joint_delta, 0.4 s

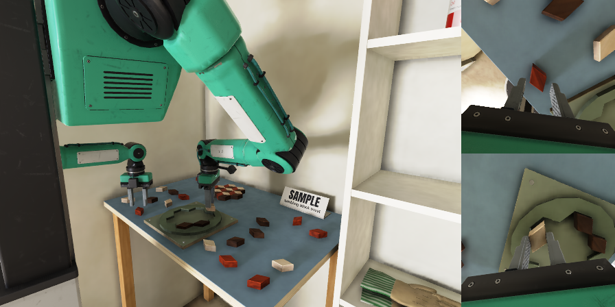R joints 48 -2 -94 82 -132 82 -40, 398 148 69, 0 1 -100, -79 -61 0, 28. L joints -41 11 13 125 17 -86 48, 199 362 48, 0 -1 -100, 80 -60 1, 42. Torso joints 897. Camera -94 -607 452, 60 77 -21, 79 -62 0

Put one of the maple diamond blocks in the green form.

R490493487480483486507472 L504502495482494513495500
